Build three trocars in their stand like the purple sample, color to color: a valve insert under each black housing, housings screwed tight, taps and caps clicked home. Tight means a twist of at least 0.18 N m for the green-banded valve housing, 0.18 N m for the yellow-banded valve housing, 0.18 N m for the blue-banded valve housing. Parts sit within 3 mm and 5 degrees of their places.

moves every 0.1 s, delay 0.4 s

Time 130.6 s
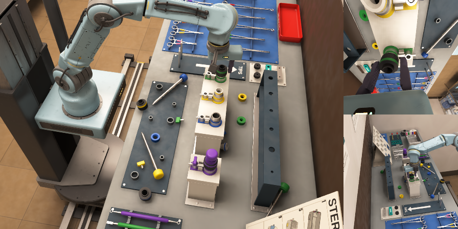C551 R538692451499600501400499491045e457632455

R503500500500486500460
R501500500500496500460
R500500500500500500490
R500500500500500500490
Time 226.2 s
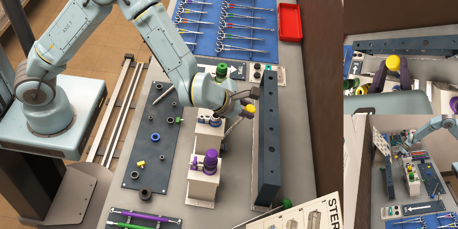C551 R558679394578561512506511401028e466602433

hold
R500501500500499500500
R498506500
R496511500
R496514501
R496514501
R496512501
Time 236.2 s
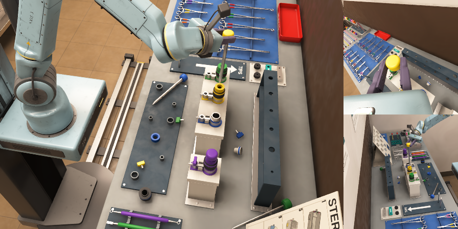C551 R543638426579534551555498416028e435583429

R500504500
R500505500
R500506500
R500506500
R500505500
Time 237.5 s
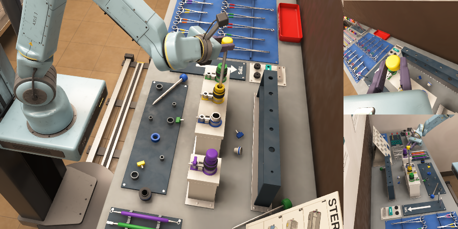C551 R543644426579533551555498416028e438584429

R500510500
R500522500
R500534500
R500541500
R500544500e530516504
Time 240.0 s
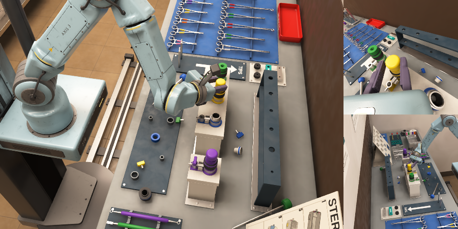C551 R543683426580532551555499416038e464600429

hold
hold
hold
R494497495501500501500
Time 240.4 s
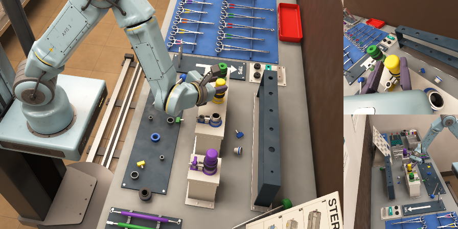C551 R543684426580532551555499416038e465600429

R489495490503500504500
R486495486508501509500
R488497484514502515500
R491499480519504521500
R496500477522505526500e503503489
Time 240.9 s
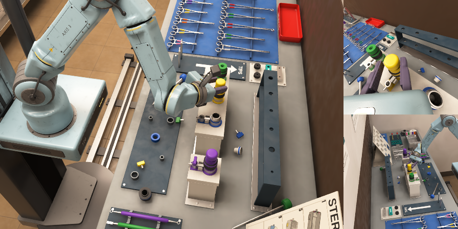C551 R543683425579532551555499416038e464600429

R501502477522506529500e510508493
R504505477521507531500e514511493
R506507479519509532500e516514494
R508509480516509532495
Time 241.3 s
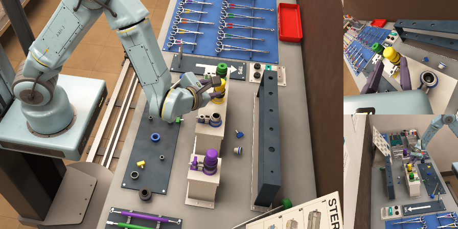C551 R537682417573539556549527417038e461598423

R510510481514510534500
R511512481512512537500
R512514483509512538500
R514517483507513538500
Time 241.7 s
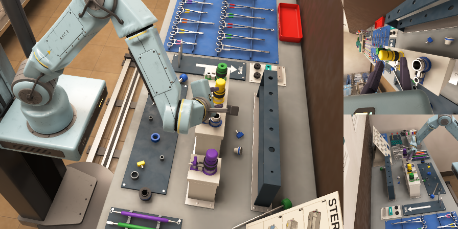C551 R539684407559551563518568428038e467602420

R513521484504513537500
R510524488501512532500
R508528493499508523500
R507534498498502512500
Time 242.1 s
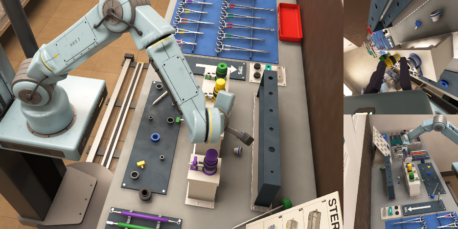C551 R543689399537566565467575443033e477612418

R507537500496496502500
R508539499494490495500
R509534498492488491500
R509527497491488490500
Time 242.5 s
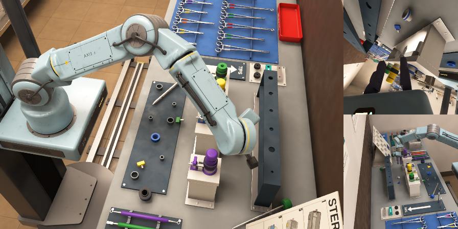C551 R548700394512577563427550453033e488628415

R507515498492490491500
R504509499495494495500
R501504499498498498500
hold
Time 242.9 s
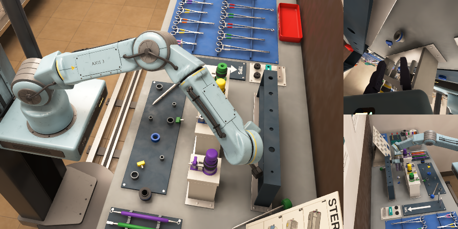C551 R551716393508581558435548441033e493639415

R500499500499500499500
hold
R500500501500500500500
hold
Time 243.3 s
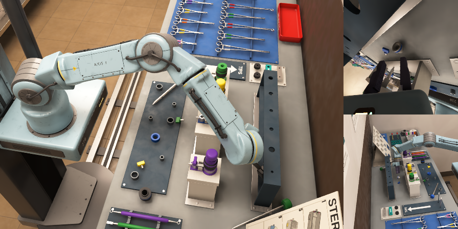C551 R553721393510585552446548431033e494641416

hold
R502502499499498498500
R503507499496496496500
R504510499494494494500e502504510
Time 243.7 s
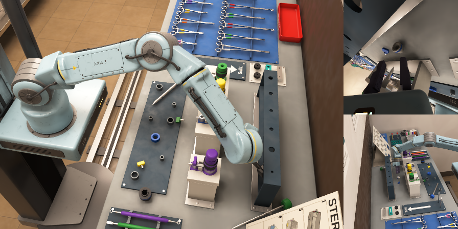C551 R553721393510585551446548431033e494641417

R505511500492492493500
R506511499492492493500
R505510499492491493500
R505509500492491493500
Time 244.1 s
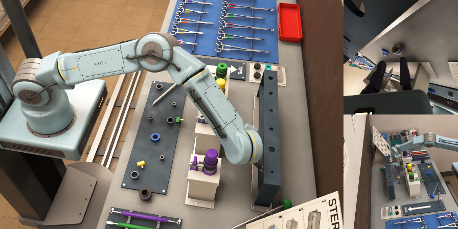C551 R554722392511586550448548429033e494641417

R506508502493491493500
R504506502496493495500
hold
hold
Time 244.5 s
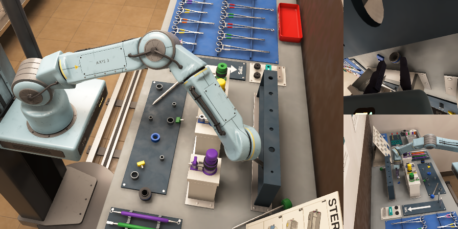C551 R556727392515590541464544417033e495643421

hold
R502500501499498498500
R503501503498497497467
R502501503
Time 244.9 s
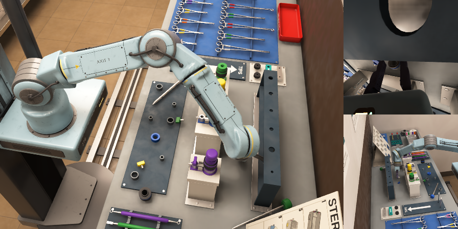C551 R558729393518591537476540412033e495643423

hold
hold
hold
hold
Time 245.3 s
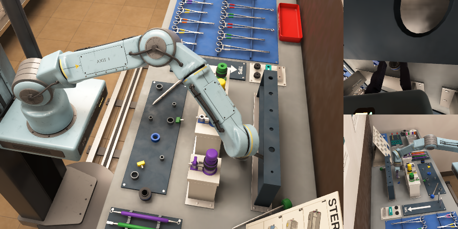C551 R559730394520591536479539410028e495643424

hold
hold
R499499501502501501500
R498495503506503502500
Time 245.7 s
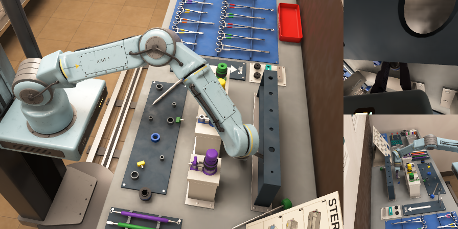C551 R559730394520591536479539410024e495643424

R497486505515509506500
R494477508523515512500
R490470506525518518500
R487464505524519523500
R485462503517519522500
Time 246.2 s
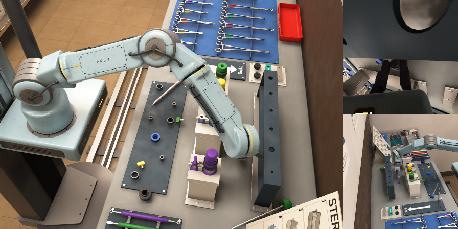C551 R558729394519590539477542413024e495643423

R484462501510517518500
R486462499504510510500
R491466496500503501500
R495473497499496489500
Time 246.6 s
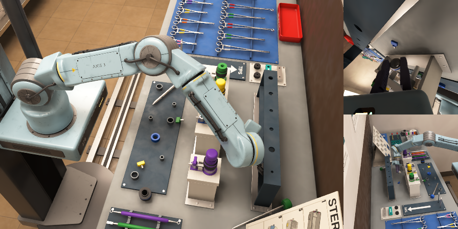C551 R553714397510575566439557445024e493641413

R497480499500489478500
R498483499499485469500
R497483500498484463500
R496482503496484461500
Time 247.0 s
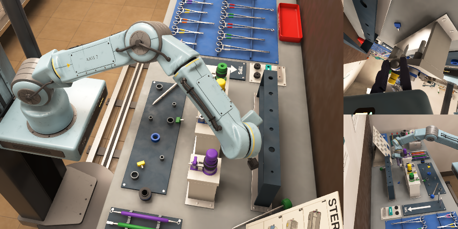C551 R549698396512572568428553456024e489630414

R496483503494484460500
R495485504492485460500
R494487506490487461500e483482494
R493489507488489461500e480482490
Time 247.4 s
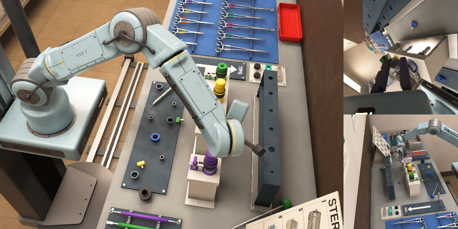C551 R547690396530563572473578443024e481620411

R492491508486490461500e473481477
R490494507485492464500e470484469
R489497508484493466500e472489467
R489501508485495470500e480495473
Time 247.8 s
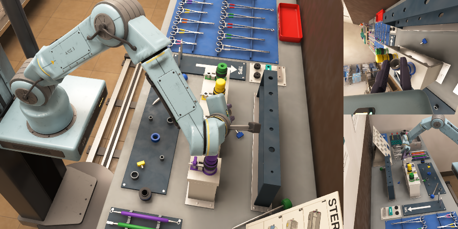C551 R545684399549548573532567433024e473610407

R491505505487496475500
R495506504491497484500
R498505502495499492500
R499502500498500497500
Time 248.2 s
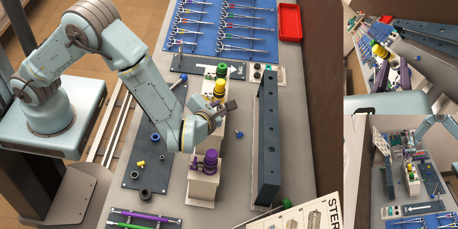C551 R541682402564533569566523428024e461603395

hold
hold
hold
R500503500
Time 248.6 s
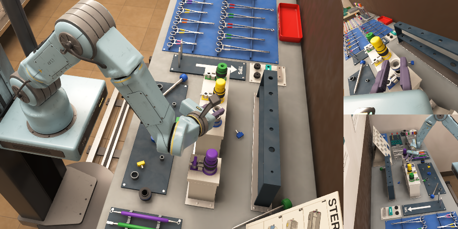C551 R538684403569527568570501429024e459604390

R500506500
R500507500
R500506500
R500507500
R501507500
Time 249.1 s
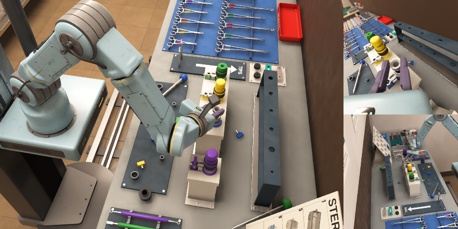C551 R539684403569527568570500429024e459604389

R501505500
R500504500500500500500
R500504500
hold
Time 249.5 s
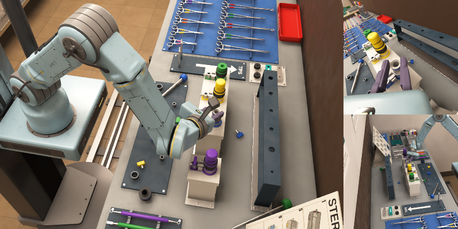C551 R539687403569527568570500429024e460606388

hold
R500502500
R500500500499500500510
R500500500499500500508
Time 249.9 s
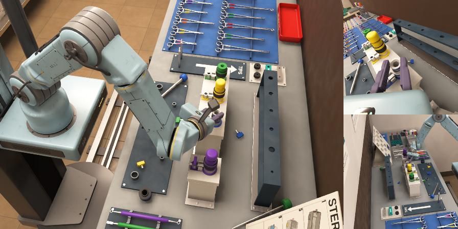C551 R539688403569525568570501429024e461607388

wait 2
R500499500
R501495500
R501491499
R498494501
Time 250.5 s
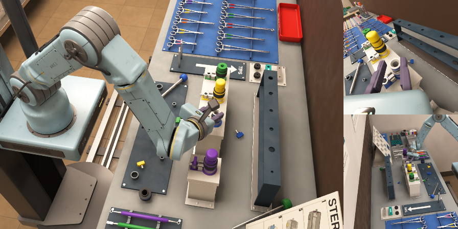C551 R539688403569526568570500429032e461607388

R495499503
R496501503
R498500501
hold
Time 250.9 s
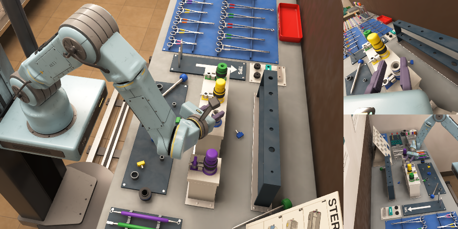C551 R539686403569526568570500429032e460605389

R500500500500500500481
hold
hold
hold
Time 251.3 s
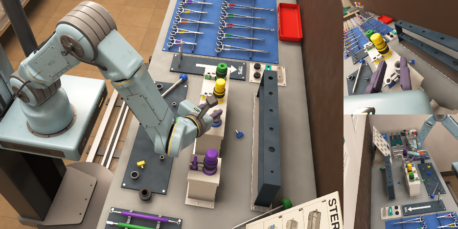C551 R537685404569526568570500429032e459604389

hold
hold
R500501500
R500504500
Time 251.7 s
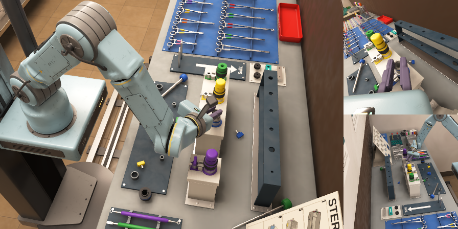C551 R537685404569526568570500429013e459604389

R500506500
R500506500
R500508500
R500510499
R499511499
R499512499
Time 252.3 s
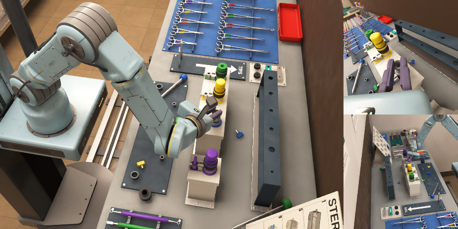C551 R537686404569526568570500429013e460605389

R499513499
R499515499
R499518499
R500519499
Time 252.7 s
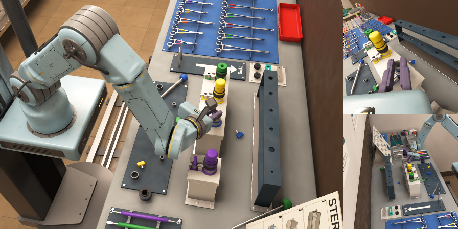C551 R538687404569524568570500429013e461606388

R502501500500500501500
hold
hold
hold
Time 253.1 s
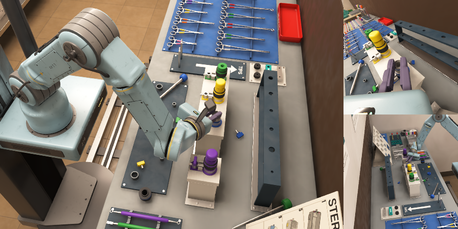C551 R537688404570522568570500429012e461607387

hold
hold
R495496496495499499500
R490491491490497498500
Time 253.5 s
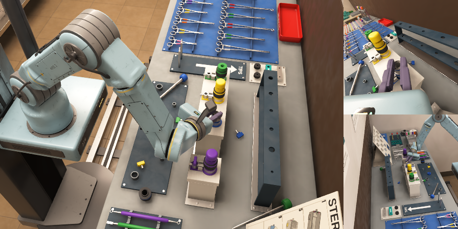C551 R538688404570522568570500428013e461607387

R483489483485495497500
R478492478480493497500
R473499473474490496500
R470506470470486494500
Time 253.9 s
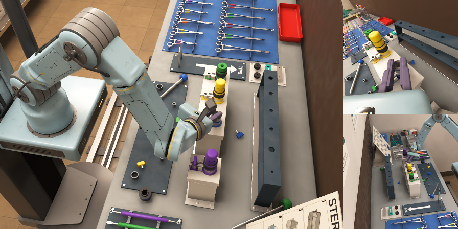C551 R537687403569524568570498429013e460606387

R471513470468483494500
R472518470467481495500
R472519473469478497500
R471520474470476498536
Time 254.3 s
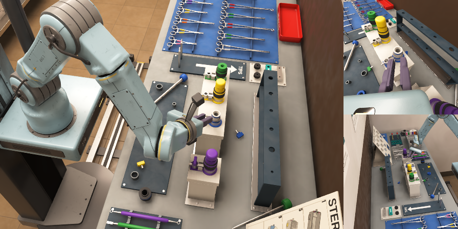C551 R528684394564541565577473442013e452599389

R471520476471474499500
R470521477472472500500
R470523478474471501500
R469524479476470503500
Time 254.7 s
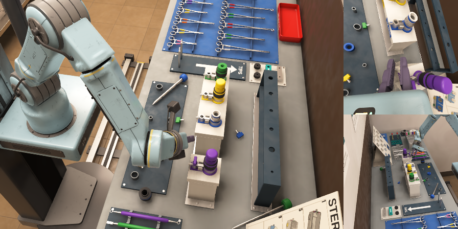C551 R515691381550566556584448486013e447597388

R467526481479470504500
R468527484482471505500
R473528487485475506500
R480527492489480505500
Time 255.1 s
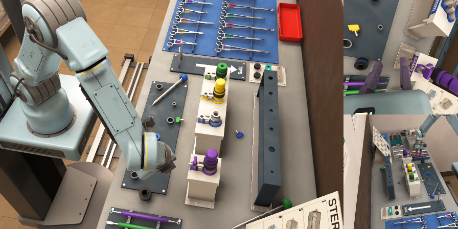C551 R502700370531586541577452542048e445596388

R489519497494488503500
R496510500497495502500
hold
hold
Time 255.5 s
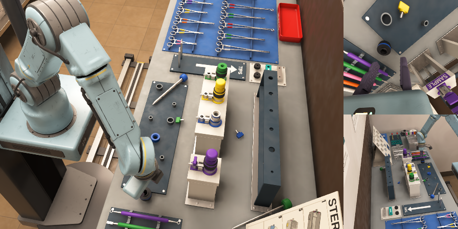C551 R489710363513596526555471578049e448598387

R500500500500500500500
hold
hold
R500506501
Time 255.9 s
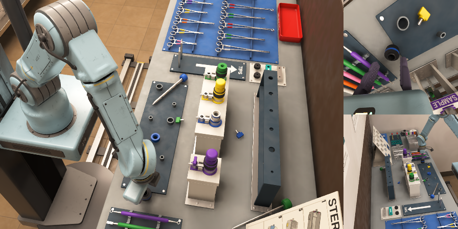C551 R485718362505598519543481588049e450600386

R500512502500500501500
R501514502
R501514503501500501500
R500513502
R500511502
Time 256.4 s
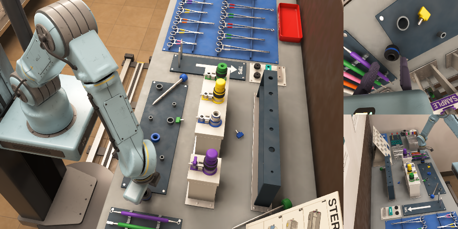C551 R485719362505598519543481588049e451600386

R500506502
hold
hold
R499502498
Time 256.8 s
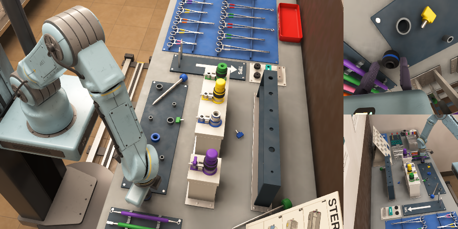C551 R485725363504598520543481588049e454604383

R499504497500500500460
R499504498500500500460
R500501500500500500460
R500500500500500500464
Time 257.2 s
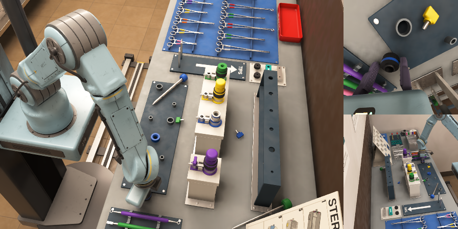C551 R485726363504598520543481588049e455605383

hold
hold
hold
hold
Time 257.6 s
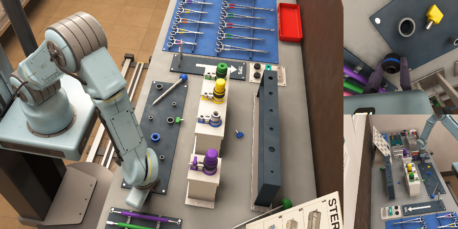C551 R485727363504598520543481588035e455605382

R500496500499498500500
R501490501499494499500
R503481504499488498500
R506472506498481497500
R510467511497473495500
